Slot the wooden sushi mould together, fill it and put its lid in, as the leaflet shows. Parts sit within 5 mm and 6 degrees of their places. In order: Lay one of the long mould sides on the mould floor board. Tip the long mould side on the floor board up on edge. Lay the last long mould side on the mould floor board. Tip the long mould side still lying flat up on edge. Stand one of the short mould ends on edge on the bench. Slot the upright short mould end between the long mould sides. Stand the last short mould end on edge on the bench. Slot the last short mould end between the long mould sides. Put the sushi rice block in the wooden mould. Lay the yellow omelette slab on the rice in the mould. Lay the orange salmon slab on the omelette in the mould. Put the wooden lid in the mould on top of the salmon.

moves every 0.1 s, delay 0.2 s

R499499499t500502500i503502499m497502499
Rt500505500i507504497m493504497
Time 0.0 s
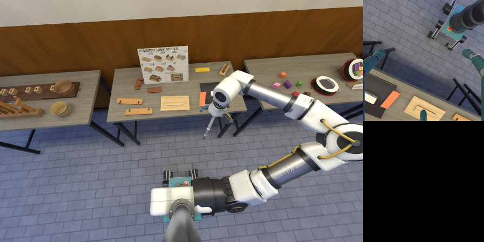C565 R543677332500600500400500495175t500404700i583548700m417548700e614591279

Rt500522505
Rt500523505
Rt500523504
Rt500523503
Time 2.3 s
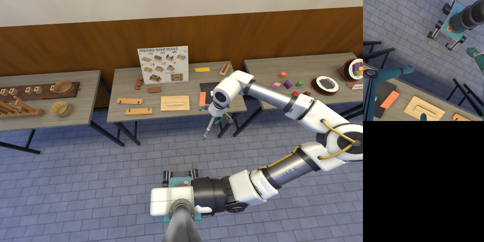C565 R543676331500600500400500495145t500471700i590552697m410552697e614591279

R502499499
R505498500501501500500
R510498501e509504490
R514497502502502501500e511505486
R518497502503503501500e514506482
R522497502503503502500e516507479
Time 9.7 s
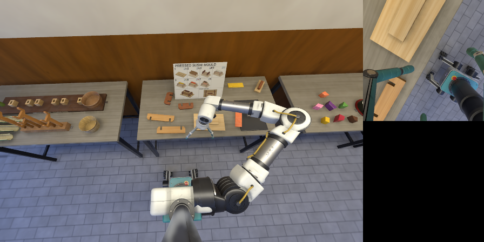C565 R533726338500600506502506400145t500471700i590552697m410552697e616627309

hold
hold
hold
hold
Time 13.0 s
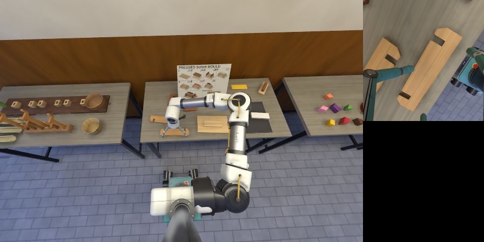C565 R487747348500600506501506400145t500471700i590552697m410552697e568637336

hold
hold
R499500499
hold
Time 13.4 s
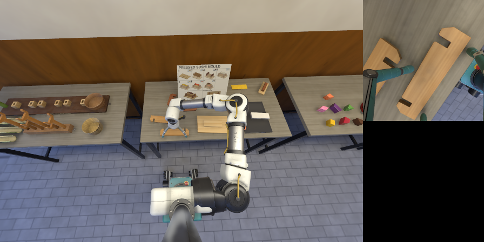C565 R487751349500600506501506400145t500471700i590552697m410552697e567640336

hold
R499500499
R499502499
R499505499
R499506499
R499507499
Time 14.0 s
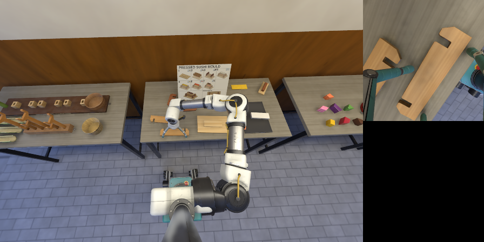C565 R487751349500600506501506400145t500471700i590552697m410552697e567640337

R499507499
hold
R499499499i499500500
Ri498499501m501499500
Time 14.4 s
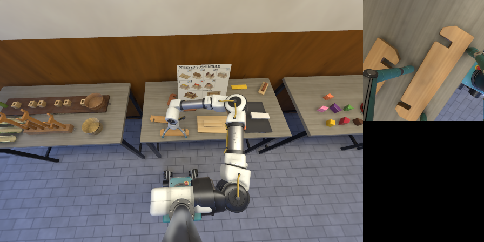C565 R487753350500600506501506400146t500471699i591552696m410552697e567641337

hold
Ri498499502m501499501
hold
Ri497499502m502499502
Rt500504501i500500499m500501500
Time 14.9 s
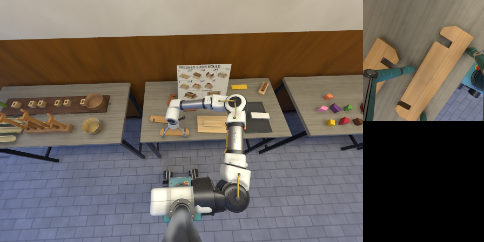C565 R487753349500600506501506400145t500471700i590552697m410552697e567641337

R499500499501500500500t500511497i503502497
Rt500511497m499501498
Rt500511497i502502498m498501498
Rt500508499i499500501
Rt500507499i498499502
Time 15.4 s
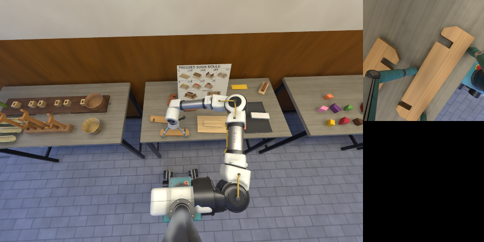C565 R487753349500600506501506400140t500481697i592553695m410552696e567641337

Rt500507499i497497503m500499501
Rt500507498i496495503m502497502
Ri494492504m501495502
Ri494491504m502494503
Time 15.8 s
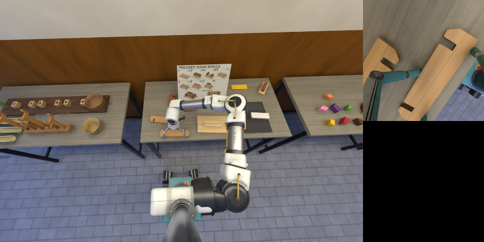C565 R487753349500600506501506400139t500487697i592555696m409554696e567641337

Ri494490504m502492503
Rm502491503
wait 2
R501488500500498500500
R505476499500494500500
R515469498500482500500
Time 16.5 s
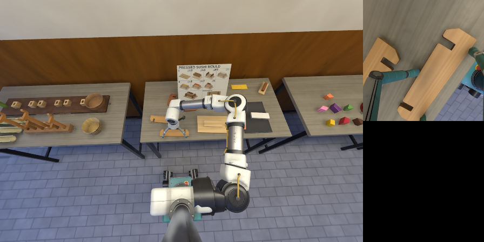C565 R487753349500600506501506400138t500485698i591552696m408551697e567641337

R527470496500469499500
R536475497500459499500
R540480497500453499500
R542484497500451499500
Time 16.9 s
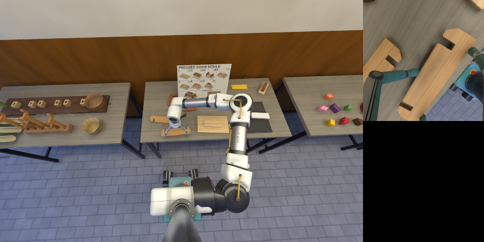C565 R493744349499600506522506403138t500484698i591552697m408551697e577637334

R542488496500450499500e548499480
R542491496499450499500e546500479
R541494496499450499500e544501478
R541496496499450499500
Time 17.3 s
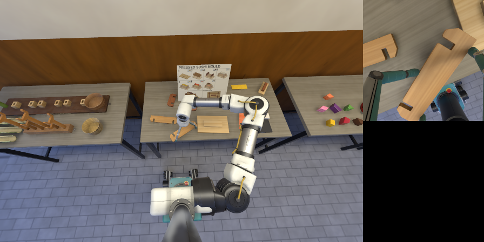C565 R506740348497600505568506427137t500484698i591552697m408551697e592636328

R541498497500450499500
R541498497500450499500
R542498496500450499500
R542499496500450498500e534507475
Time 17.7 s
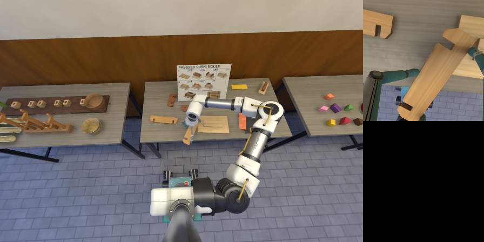C565 R519738347495600502596505474137t500484698i591552697m408551697e604637320

R541499496500450498500e531505475
R541499496500450498500e531505474
R541499496500450499500e529506473
R541499497500450499500e529507472
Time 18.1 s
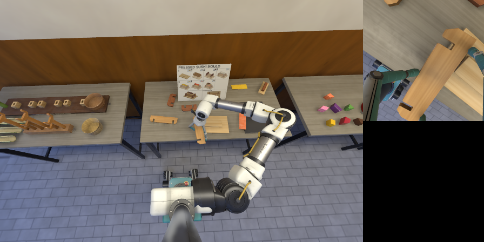C565 R532738346496600500596504528137t500484698i591552697m408551697e614639313

R541500497500450499500e527506472
R541501496500450499500e525507472
R541502497500451499500e524507472
R540504496500452499500e523508472
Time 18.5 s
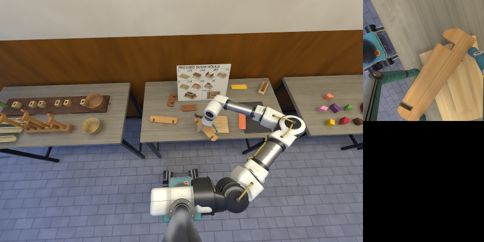C565 R545739346497600498568503574137t500484698i591552697m408551697e623641305

R538505496500454499500e521508473
R531505497500462499500e516507479
R523504498501471499500
R513502498501482499500
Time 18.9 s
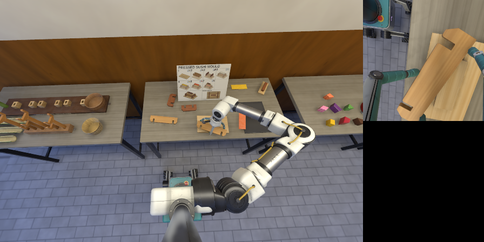C565 R558741345499600497522503598137t500484698i591552697m408551697e629644296

hold
hold
hold
hold
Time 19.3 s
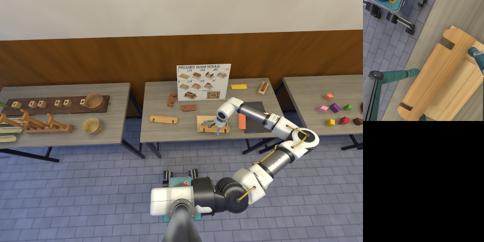C565 R563742345500600498502502600137t500484698i591552697m408551697e630644294

R498507499499500500500
R498515500497500500500
R498521500
R498520500
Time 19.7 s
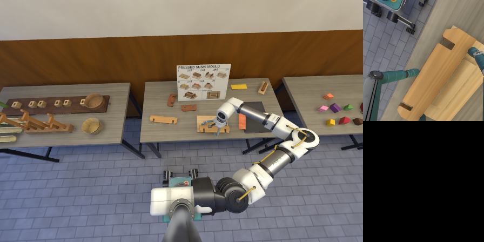C565 R563743345500600497501503600137t500484698i591552697m408551697e630645295

R498514499
hold
hold
hold
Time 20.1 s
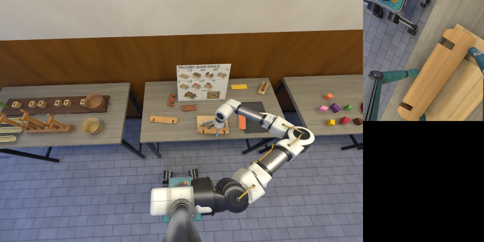C565 R563749345500600495501505600137t500484698i591552697m408551697e629647297

hold
Rt500494500i498500500m502502499
Rt500495499m500505498
Ri499501500m500507498
Rt500494500m500503499
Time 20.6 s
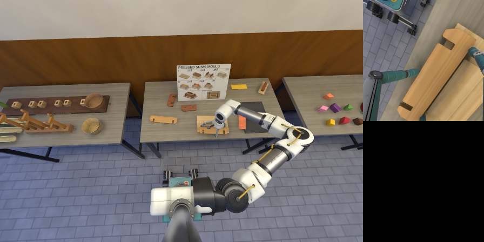C565 R563749345500600495501505600138t500481698i589551697m410551697e629647297

Rt500493502i501500500m501498501
Rt500494502m501496501
Rt500497502
Rt500498501
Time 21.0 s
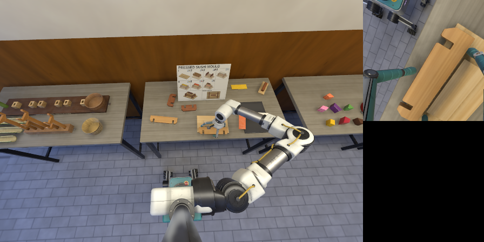C565 R563749345500600495501505600144t500474698i590552697m410554696e629647297

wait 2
R499499496509500500500
R500499494519500500500
R500499492525500500500
R499499492527500500500
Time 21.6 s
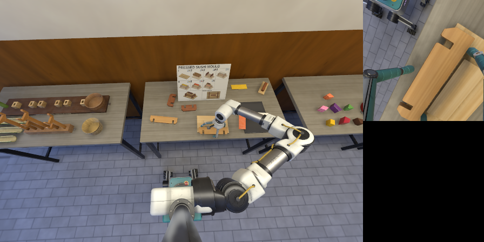C565 R563750344500600499501501600145t500471700i590552697m410552696e631647294

R498500495526500500500e517505469
R497501497525500500500
R498499500521500500500
R498499503516500500500
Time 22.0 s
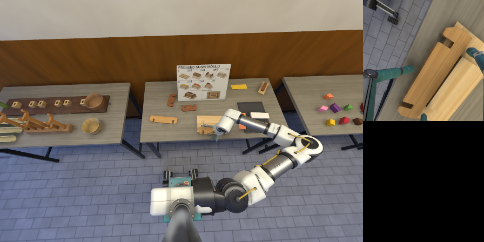C565 R563750345500596528501472596145t500471700i590552697m410552696e636649285

R498498506
R498498508
R499496507
R499493505
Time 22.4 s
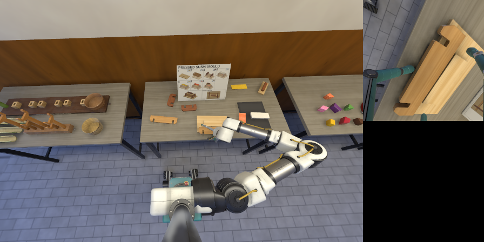C565 R563749347500590543501457590145t500471700i590552697m410552696e637650282

R499489503
R499486503t500502500
R499484504t500503499
R499482506t500504499
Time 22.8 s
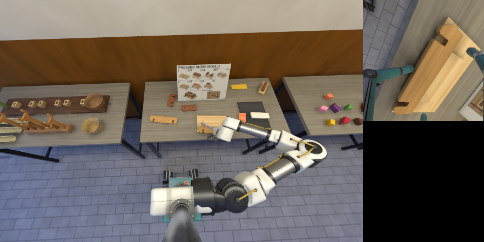C565 R562747349500590544501456590146t500470700i590552697m410552696e637649282

R500482509
R499482512498500500500
R499484514497500500500t500499500
R499485515497500500500t500498501
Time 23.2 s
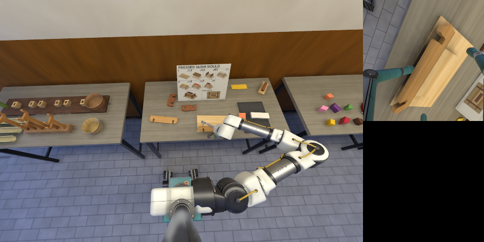C565 R563742351500590544501456590144t500473699i590552697m410552696e637648282

R499488514t500498501
R499491512
R499494509
R499496508
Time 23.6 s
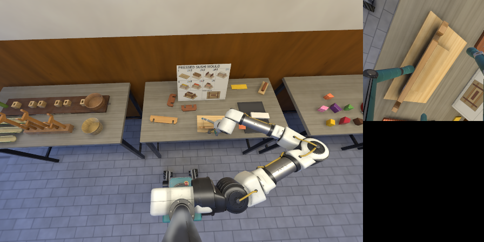C565 R563738356500591541501459591145t500471700i590552697m410552696e636646284

hold
R499496501
R499492497e501497496
R499487495
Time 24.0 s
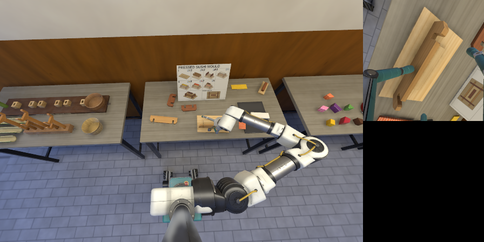C565 R563737358500591541501459591145t500471700i590552697m410552696e636646285

R499481494497500500500
R499478495495500500500
R499482497495500500500
hold
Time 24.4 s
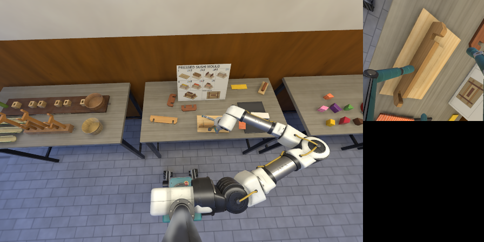C565 R563733357500592540501460592145t500471700i590552697m410552696e636644284

hold
hold
hold
R490494501498500500500
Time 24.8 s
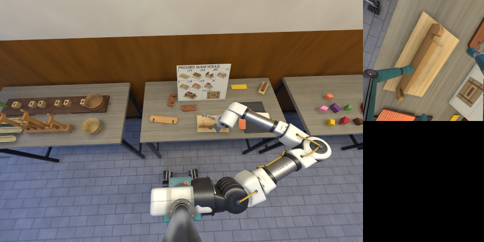C565 R563730357500593536501464593145t500471700i590552697m410552696e636643284

R478490503497501500500
R458492507495501500500
R440499510493501500500e458482560
R426505512491502500500
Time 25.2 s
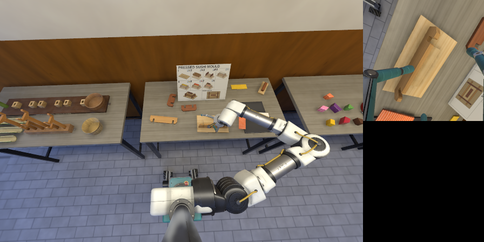C565 R557728358500594534502466594145t500471700i590552697m410552696e632641291

R418507513490502500500
R415508513490502500500
R415508512490502501500e427500560
R415508512490502501500e426505553
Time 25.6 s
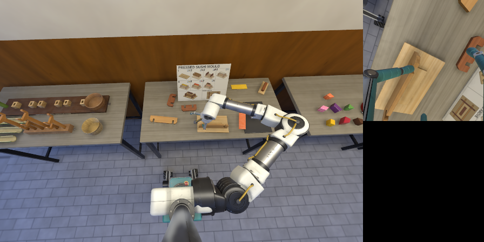C565 R534731361501597524504476597145t500471700i590552697m410552696e612636313

R415508513490502501500e424508546
R415509513490502501500e423514540
R414509513491502501500e422518534
R415510513491502502500e421521528
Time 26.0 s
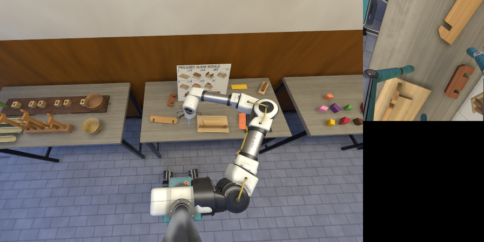C565 R508734365502599512506488599145t500471700i590552697m410552696e588638330

R416512513491501502500e420524522
R419513513491501502500
R425515511491501502500
R438514508493502501500
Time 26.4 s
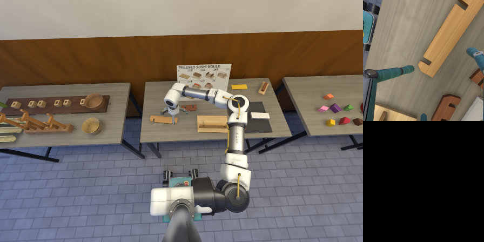C565 R482738368501600501508499600145t500471700i590552697m410552696e562644338

R454511506495501501500
R473506503498501501500
R487502501
hold
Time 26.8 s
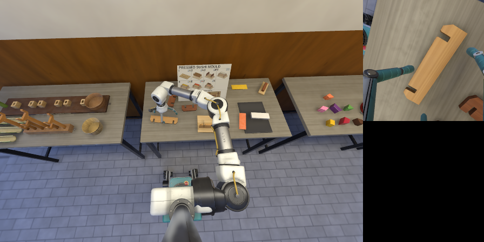C565 R465742370500600493510507599145t500471700i590552697m410552696e545651338

hold
hold
R499510499
R498520499
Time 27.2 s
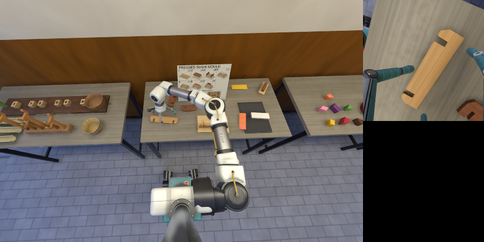C565 R464742371499600494510506599145t500471700i590552697m410552696e544652339

R498528499
R498528499
R499520499
R500510499
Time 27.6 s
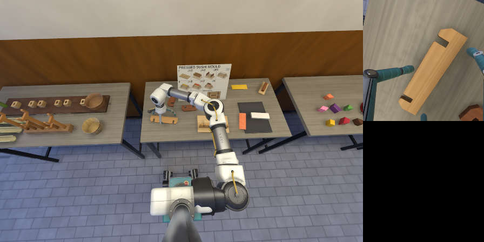C565 R464750371499600493510507599145t500471700i590552697m410552696e543656338

hold
hold
hold
Rt500506500
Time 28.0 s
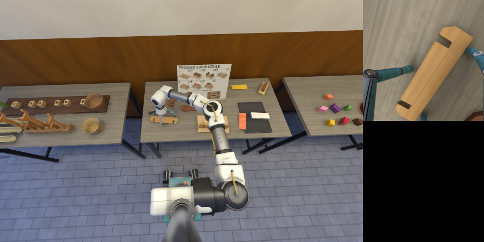C565 R464752371499600494510506599145t500471700i590552697m410552696e543658338

Rt500511498
Rt500511497
Rt500511497
Rt500509498
Rt500508498
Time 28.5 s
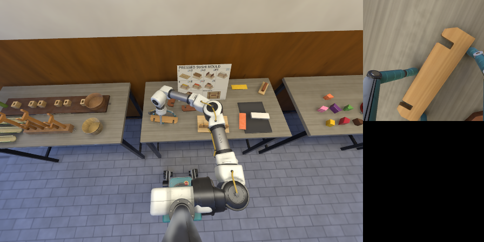C565 R464752371499600494510506599137t500483697i590552697m410553696e543658338

Rt500509498i500498500m499497501
Ri500496500m500494502
Ri499494501m500492503
Ri499492502m501491503
Ri499491502m502491502
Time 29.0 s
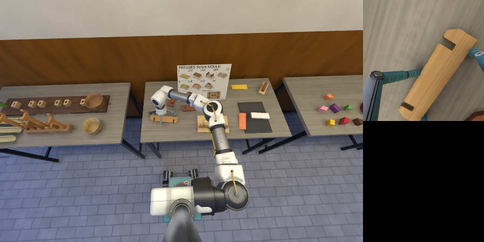C565 R464752371499600494510506599136t500486698i590553696m409553697e543657338

Rt500508497i499491503m500493501
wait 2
R501488499500502500500
R506476500500506500500
R519466502500517500500
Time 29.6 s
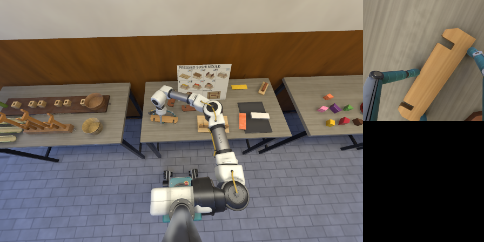C565 R464752371499600494510506599136t500485698i590551697m410552697e543657338

R534463503500529500500
R546465504500540500500e549474499
R553469505500545500500
R555475505500548499500
